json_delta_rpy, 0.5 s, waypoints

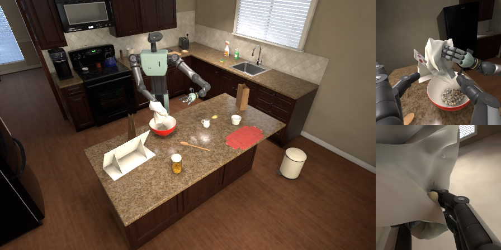R 766 100 1235, 82 25 52, -48 80 36, 0, tips 0 -12 139, 23 -7 143, 0 4 149, -23 -6 144. L 694 323 1254, 45 -89 -9, -87 -42 -26, 72, tips 0 46 145, 23 -101 131, 0 -44 147, -23 -102 129. Base. Camera 2543 367 2303, -81 1 -59, 1 100 0

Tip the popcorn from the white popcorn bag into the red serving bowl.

{"right": {"position": {"x": 0.0, "y": 0.1, "z": 0.0}, "thumb": {"thumb_x": 0.0, "thumb_y": 11.8, "thumb_z": -5.0}, "index": {"index_x": 0.0, "index_y": -5.6, "index_z": -3.3}, "middle": {"middle_x": 0.0, "middle_y": -17.7, "middle_z": -10.0}, "ring": {"ring_x": 0.0, "ring_y": -6.8, "ring_z": -4.2}}, "left": {"position": {"x": -0.1, "y": -0.2, "z": 0.1}, "grip": 0.58, "thumb": {"thumb_x": 0.0, "thumb_y": 0.3, "thumb_z": 0.1}, "index": {"index_x": 0.0, "index_y": -2.2, "index_z": -2.2}, "middle": {"middle_x": 0.0, "middle_y": -0.1, "middle_z": -0.1}}, "base": {"forward": 0.1, "left": 0.1, "turn_left": 0.0}}
